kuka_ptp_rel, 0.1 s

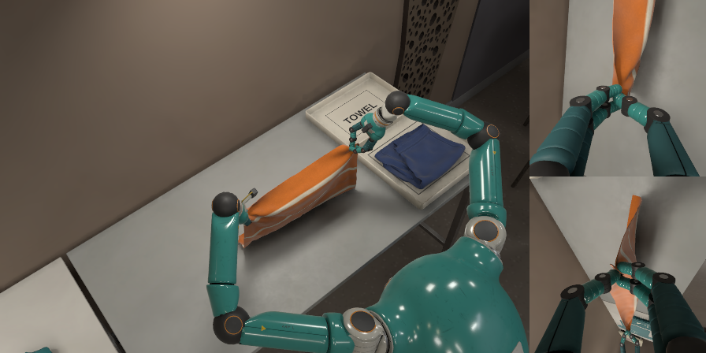R joints 118 77 -57 97 103 -83 -128, 578 -180 1093, 36 34 -87, -93 7 -36, 0, tips 0 -5 143, 12 7 144, -12 5 144. L joints 111 85 -53 93 -73 84 -140, 581 263 1087, 36 -35 -86, -93 -8 -36, 0, tips 0 2 144, 12 -2 147, -12 1 146. Torso joints 383. Base. Camera -257 657 2367, 55 -32 -77, -57 -82 -7

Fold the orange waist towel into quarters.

R: PTP_REL {A1 -0.78, A2 1.54, A3 -0.62, A4 2.91, A5 1.27, A6 0.83, A7 1.44}
L: PTP_REL {A1 -1.67, A2 1.72, A3 0.08, A4 2.75, A5 1.39, A6 -0.86, A7 0.82}
L: GRIP(0.3)
SET_torso({t1 0.9})
